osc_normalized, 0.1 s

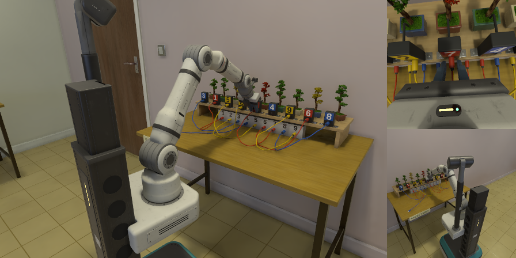R 763 135 126, 58 10 -81, 17 -98 1, 26. Base. Camera -370 -766 568, 57 74 -36, 78 -63 -4

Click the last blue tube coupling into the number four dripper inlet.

[-0.008, -0.004, 0.003, 0.000, 0.000, 0.000, 0.53, 0.000, 0.000, 0.000]
